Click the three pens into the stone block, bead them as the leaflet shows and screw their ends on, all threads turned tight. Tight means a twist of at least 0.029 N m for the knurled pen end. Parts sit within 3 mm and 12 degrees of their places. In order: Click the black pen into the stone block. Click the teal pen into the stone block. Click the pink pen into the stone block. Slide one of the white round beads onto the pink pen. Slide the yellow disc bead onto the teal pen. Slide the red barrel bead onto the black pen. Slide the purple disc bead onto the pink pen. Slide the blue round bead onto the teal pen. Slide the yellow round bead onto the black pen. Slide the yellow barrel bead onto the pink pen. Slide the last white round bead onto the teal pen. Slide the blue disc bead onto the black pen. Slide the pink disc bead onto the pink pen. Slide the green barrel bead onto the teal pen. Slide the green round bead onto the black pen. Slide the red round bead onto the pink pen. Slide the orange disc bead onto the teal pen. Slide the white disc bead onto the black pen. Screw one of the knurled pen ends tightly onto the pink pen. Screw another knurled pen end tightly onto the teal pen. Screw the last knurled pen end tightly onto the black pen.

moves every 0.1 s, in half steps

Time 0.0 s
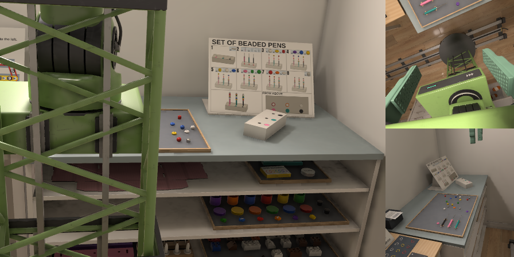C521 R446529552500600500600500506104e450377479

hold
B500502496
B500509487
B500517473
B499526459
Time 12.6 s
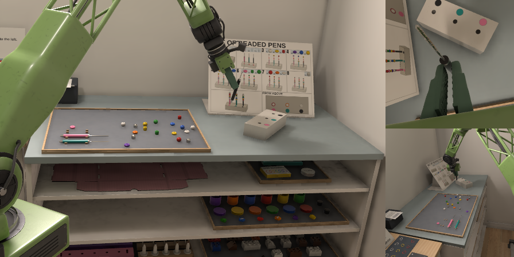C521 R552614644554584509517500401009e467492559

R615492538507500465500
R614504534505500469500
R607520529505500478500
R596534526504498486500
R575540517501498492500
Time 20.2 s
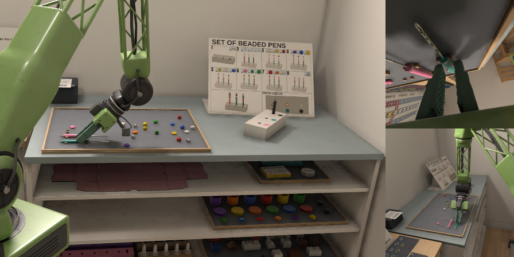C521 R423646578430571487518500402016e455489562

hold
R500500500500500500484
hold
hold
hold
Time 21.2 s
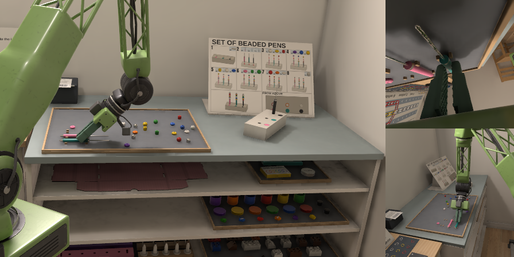C521 R423644578430571487518500402009e455488560

R514424507502500496500
R533414514502500490500
R565432526505500478500
R593464541505500469500
R608484549507500465500
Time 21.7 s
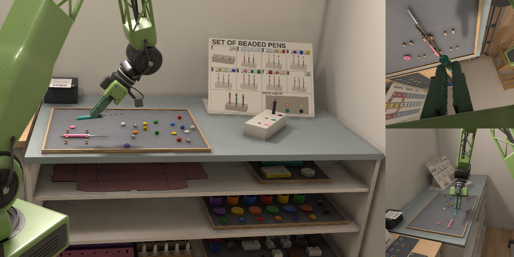C521 R436627584441580489518500402009e449474544

R614492550507500462500
R614494550507500462500
R615494551507500462500
R617494553507500462500
R615492551509500461500
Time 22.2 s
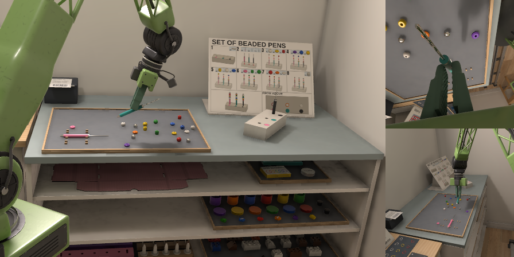C521 R466625597470595494518500402009e451472540

R615492551509500461500
R617492550507500459500
R618492551506502461500
R617490553507502462500
R618488551509500461500
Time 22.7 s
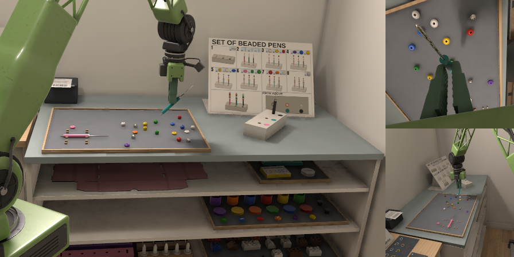C521 R497622610503600501518500402009e454474542

R618488551507500459500
R615486551507500459500
R615486551509500461500
R615484551509500461500
R617486553506500461500
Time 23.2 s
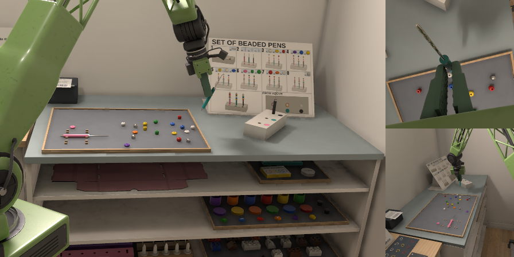C521 R528617623537593507517501402009e459480547

R615484551506500461500
R615484551507500462500
R616490548508498464500
R613500545505498466500
R608518536505500475500
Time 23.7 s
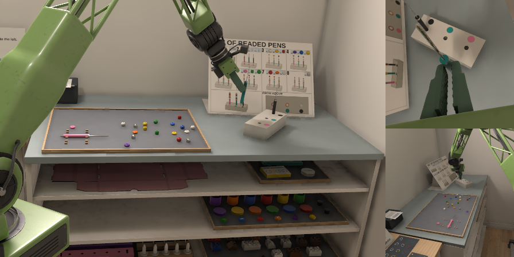C521 R558614636564576512518500402009e469490556

R598536531504500483500
R578542520
R552534511
R525520505
hold
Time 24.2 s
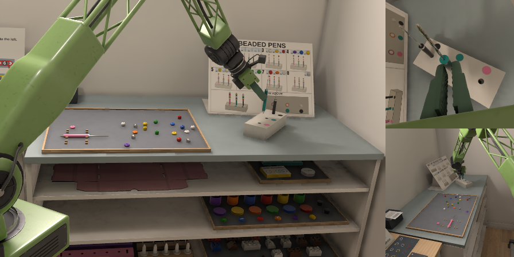C521 R575621641569571513518501402009e479501561

hold
hold
hold
hold
R511508501499500498500
R521518503
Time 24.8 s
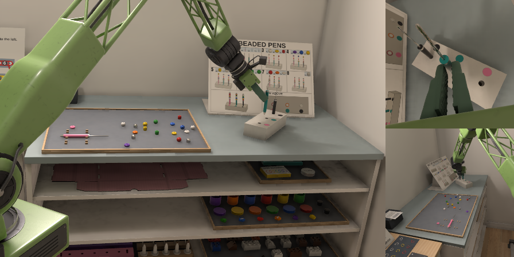C521 R577623641570571512518500402009e480502562

R520526504
R511526504
R504530502
R500532500
R500528500
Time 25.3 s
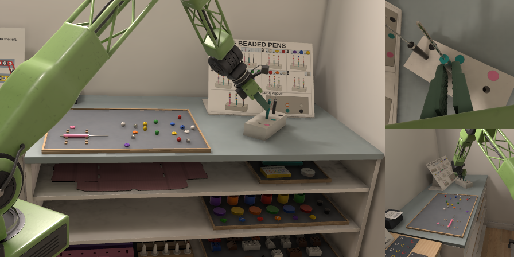C521 R579630641570571512518500402009e484507565

R500528500
R500532500
R500528500
R500522500
R500520500
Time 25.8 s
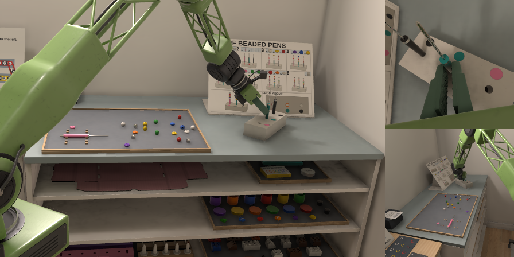C521 R579634641571569513518500402009e484510567

R500510500
R502500499
R502496499
hold
hold
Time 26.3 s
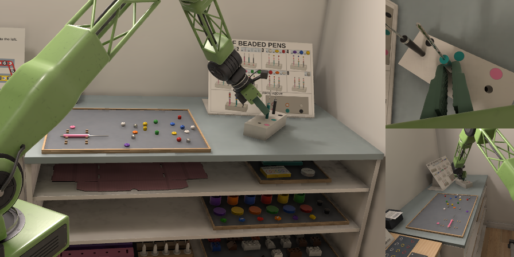C521 R579634641570571513518500402009e484510566

R500496500500500500515
hold
hold
hold
R497500500
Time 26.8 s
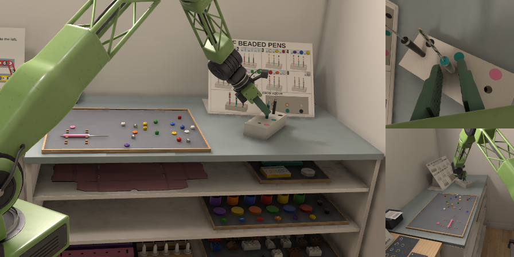C521 R579633641570571512518500402024e484509566

R483484496
R465464493
R445440492
R431430488
R416436480498500507500
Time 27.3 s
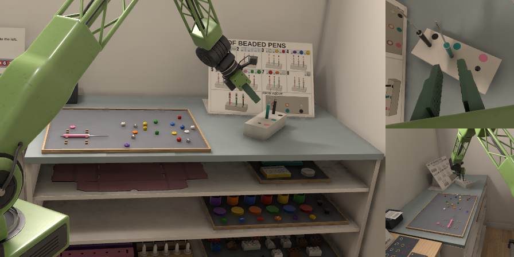C521 R566620639569571513518500402024e476499561

R407454475496500517500
R399482468494502526500
R392506464495502534500
R391516462494500536500
R392518461493500538500
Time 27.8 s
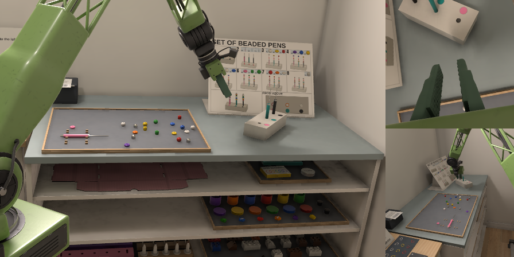C521 R539618630549586509518500402024e463486553

R388518462493500541500
R384520460493500541500
R383516459493500541500
R383516459491500542500
R384514460491500542500
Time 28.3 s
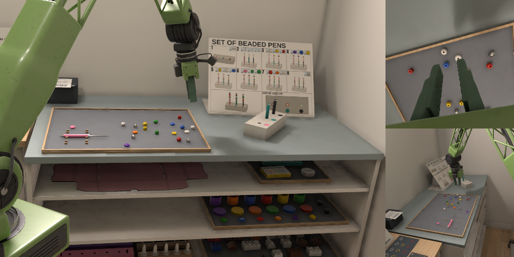C521 R511622620520598504518500402024e456479547

R383514459493500541500
R383514459493500541500
R383512459493500541500
R382510461492500543500
R382510461492500543500
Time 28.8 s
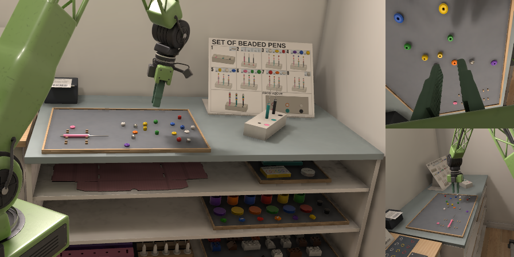C521 R480625610485599497518500402024e452476545

R384510460493502541500
R383508459493500541500
R384506457493500541500
R385506459493500541500
R384508460493500541500
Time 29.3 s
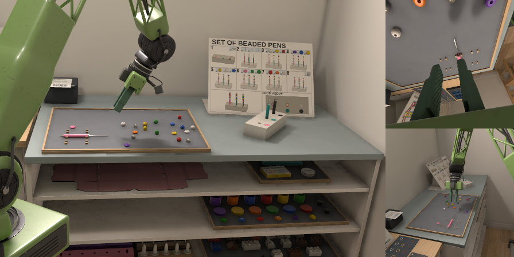C521 R446627597449586491518500402024e450476546

R385512462493500541500
R395526464493502535500
R407542469495502528500
R431548478497500518500
R457544487
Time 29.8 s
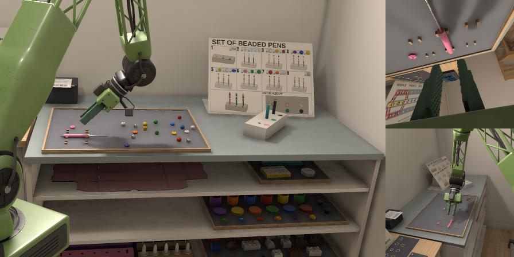C521 R423636590431571488517500401024e449483557

R479528494
R492512499
hold
hold
hold
R502516499500498500500
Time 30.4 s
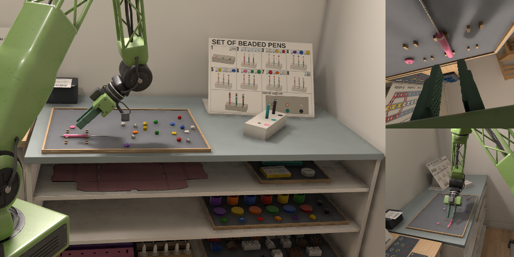C521 R421638589430571488517500401024e449485560

R502532499500498500492
R500538500
R500530500500498500500
R500520500
R500512500
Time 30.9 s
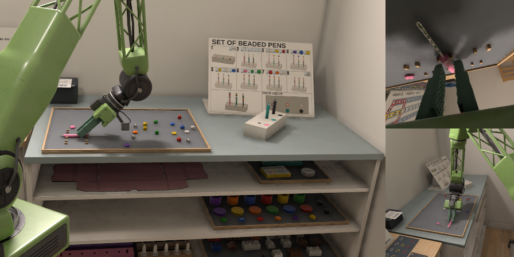C521 R421646589430571487519500402016e451491566

hold
hold
R500500500500500500484
hold
hold
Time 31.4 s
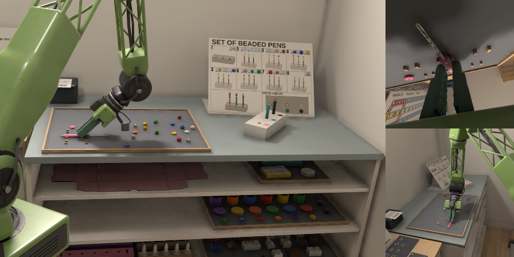C521 R421646589430571487519500402010e451491566

hold
hold
hold
R500496500
R500476500
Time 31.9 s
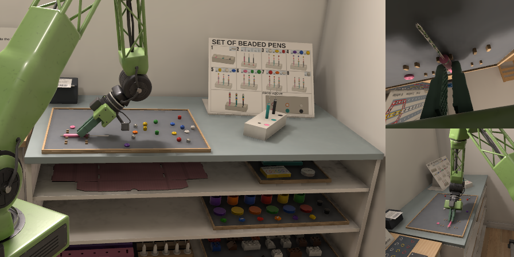C521 R421646589430571487519500402009e451491566

R503452500
R513428502500500494500
R528416508502500490500
R558432516504500480500
R587460525505502472500
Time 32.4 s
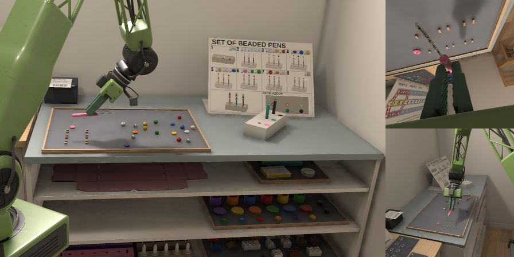C521 R430628592438578489519500402009e446478551

R604482529505502466500
R609488528507500462500
R610494529507500459500
R611494531507500459500
R611492531506500461500
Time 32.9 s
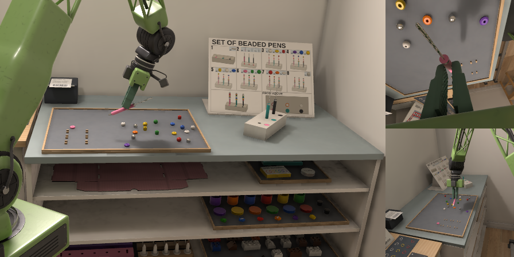C521 R459625599467594494518500402009e448473542

R611494531507500462500
R611494531507500462500
R613490530507500459500
R613490530507500459500
R613488530507500459500
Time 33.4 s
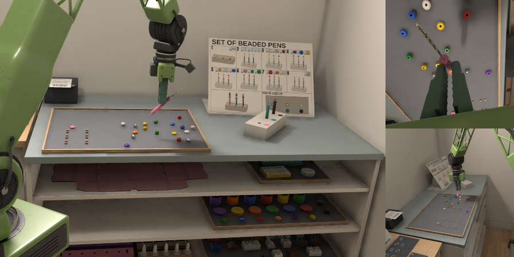C521 R489622607501600500518500402009e450472540

R613490530506500461500
R611488531506500461500
R611488531509500461500
R611486531509500461500
R607484529507500462500
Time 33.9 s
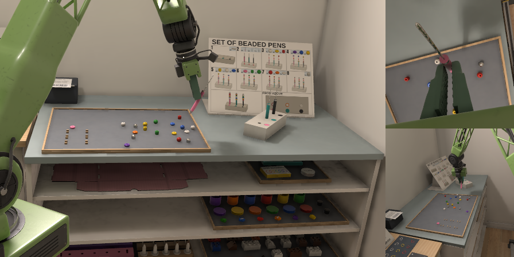C521 R518618615534594506517500402009e455475542

R604484529506500464500
R600486527506500464500
R600486527506500464500
R603488528507500465500
R609496528507500468500
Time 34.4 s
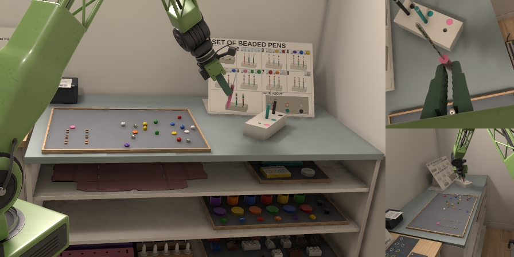C521 R545614622561579511517500401009e461481547

R607514526505500472500
R599532523503500482500
R581540517502500490500
R559536510
R532524507
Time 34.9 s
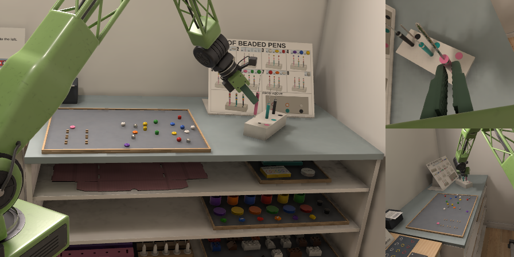C521 R567621627569571512517500401009e474492554

R513512502
hold
R499502498499500498500
hold
R500502500
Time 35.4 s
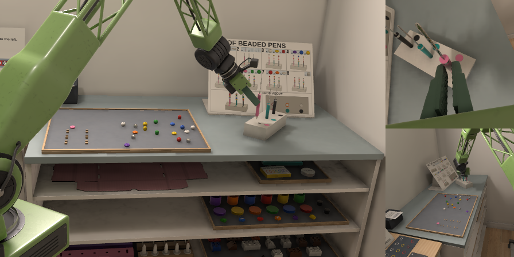C521 R567622627570571512517500401009e475493555

R507506502
R518514503
R521522503
R514526501
R504528502
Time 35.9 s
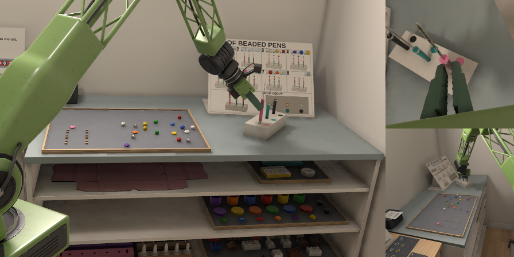C521 R571627627570571512517500401009e479497557

R501530502
R500530500
R500530500
R500530500
R500530500
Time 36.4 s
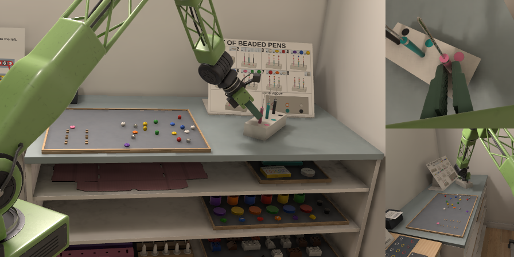C521 R571634627570570512517500401009e481501560

R499522498
hold
R502514499
R502502499
R502498499
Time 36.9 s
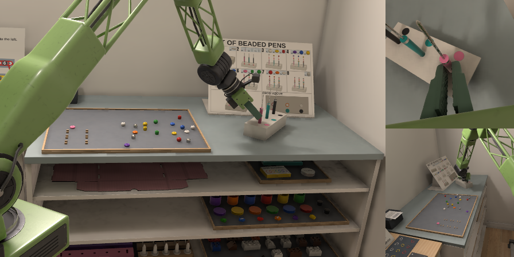C521 R571634627571570512517500401009e481501560

hold
hold
R502496499500500500515
hold
hold
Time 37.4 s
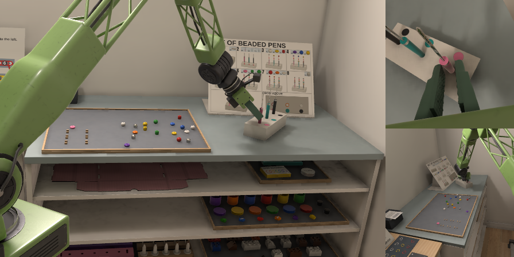C521 R571633627570571512517500401018e481501560

hold
R496496501
R482482497
R464462494
R444440490
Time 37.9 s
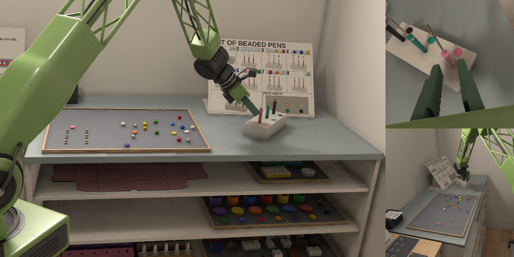C521 R566628626570571512517500401024e478497558

R430430489500500503500
R421444488498502513500
R423468493495502522500
R435500495495502528500
R446520499495502531500
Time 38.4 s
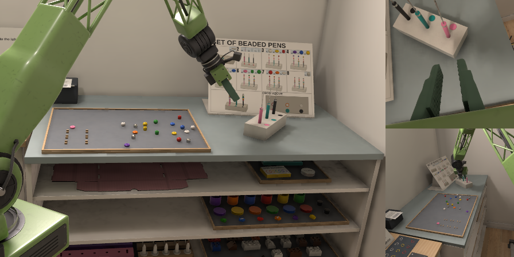C521 R547619624558581509516500401024e465485551

R452534502495504534500
R452534502495504534500
R450532501495502534500
R446534502494502536500
R444534503496504538500
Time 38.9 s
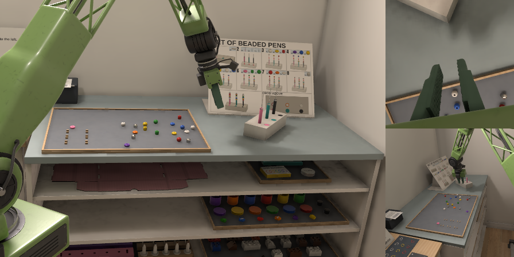C521 R533627624531595504513499401024e467487552

R442534503496504538500
R439536503496504538500
R432548503496502538500
R430556502498502531500
R445550500499502520500
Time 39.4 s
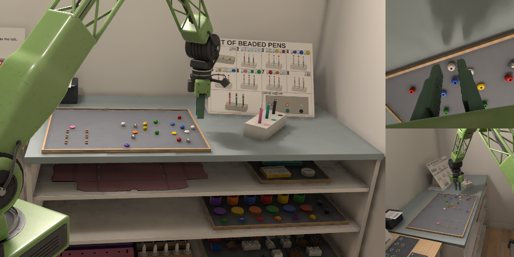C521 R516639625502600500510500401024e470492557

R462536499
R482522500
hold
hold
hold
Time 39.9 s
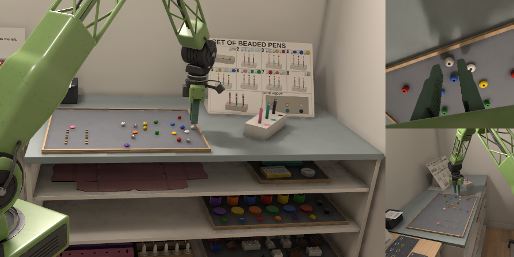C521 R513643625500600500510500400024e470494559

R500514500
R500526500
R500532503
R498526501
R500518500
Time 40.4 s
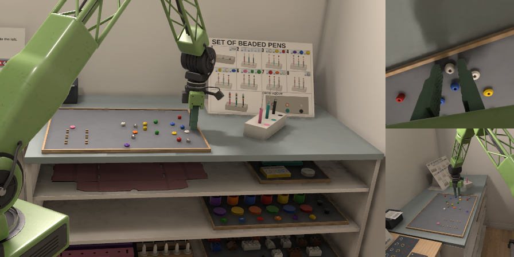C521 R513649625500600500510500400024e471497562

R500510500
hold
hold
R500500500500500500488
hold
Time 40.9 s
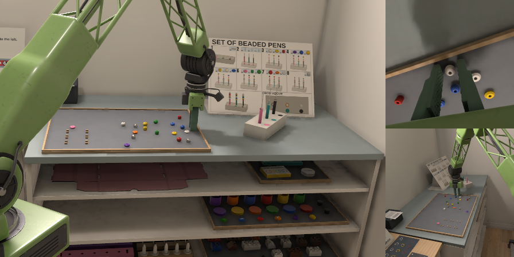C521 R513649625500600500510500400019e472498563

hold
hold
R500496500
R500478500
R503454500
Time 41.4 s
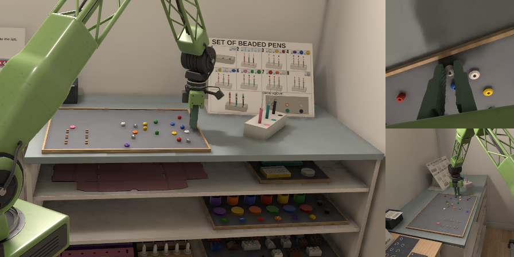C521 R513646625500600500510500400014e471497562

R513428500501504502500
R528412499500510500500
R551412501500516500500
R569424504500522500500
R584436502500528500500
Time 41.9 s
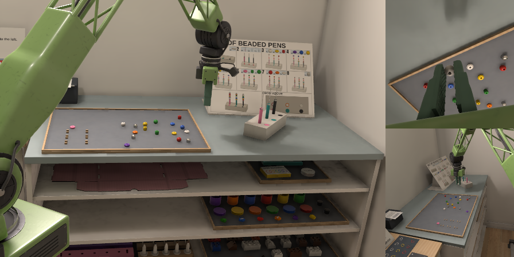C521 R525625626500600500496500400014e471490553

R586438502500530500500
R590442504500530500500
R590444504500530500500
R592448503500528500500
R595456503500526500500
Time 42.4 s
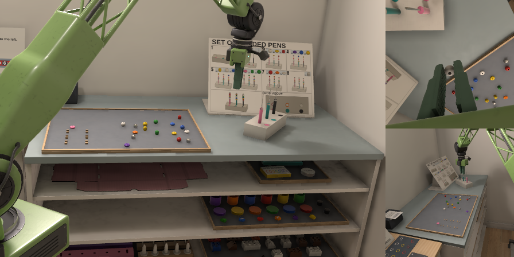C521 R549610626500600500469500405014e481492549

R598474503500520500500
R596492504500514500500
R579506503
R554512501
R527506501
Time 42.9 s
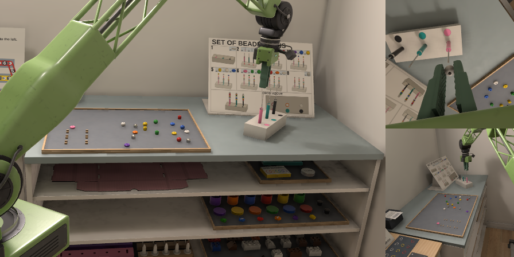C521 R569609627499600500461500408014e494502550

R508502501
hold
hold
R498510501499502498500
R498520501
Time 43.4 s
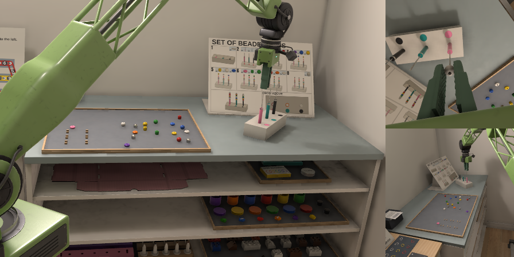C521 R569610627500600500461500408014e494503550

R498526501
R500528500
R500542500
R500560500
R499560498
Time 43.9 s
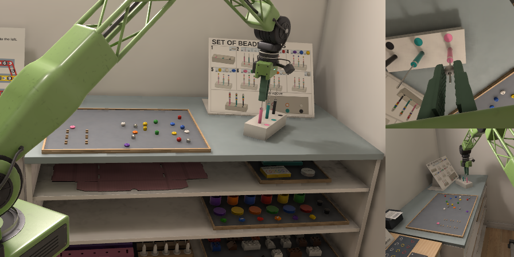C521 R569622627500600499461499408014e496506553

R499546498
R500524500
hold
hold
hold
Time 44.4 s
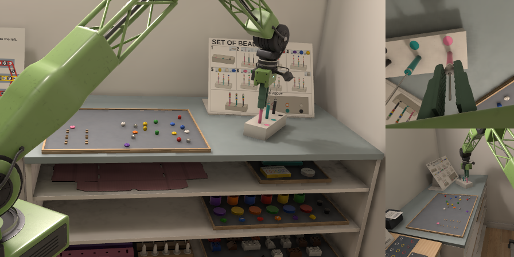C521 R569626627500600500461500408014e498509554

R500502500500500500510
hold
R500500500
hold
R500496500
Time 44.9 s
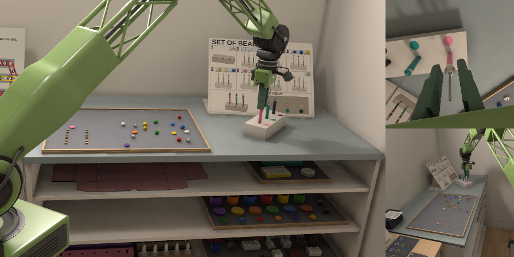C521 R569626627500600500461500408024e498509554

R500476500
R500450500
R499422498
R493408498
R464420492
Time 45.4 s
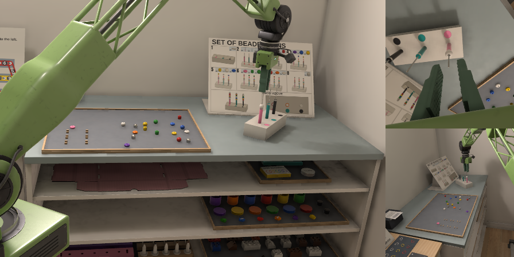C521 R568609626500600500461500408024e494503551

R432450485
R409488480
R404520477
R402542479
R404550477
